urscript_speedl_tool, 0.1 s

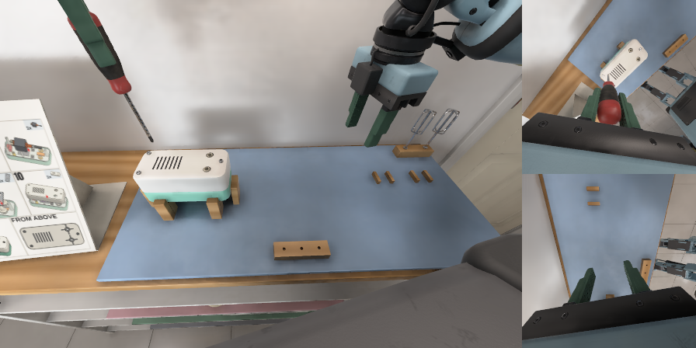R 185 220 307, 0 100 0, 26 -1 -97, 52. L -221 95 313, 7 100 0, 54 -3 -84, 30. Base. Head -15 48. Camera 429, 0 74 67, 100 0 0

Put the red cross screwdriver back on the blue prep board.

speedl(in_tool([-0.019, 0.004, -0.009, 0.02, -0.06, 0.00]), a=5) # right
rq_move(135) # right
speedl(in_tool([0.082, 0.159, 0.036, -0.24, 0.64, -1.33]), a=5) # left
rq_move(214) # left
set_base([0.000, 0.000, 0.00])
set_head([0.00, 0.00])
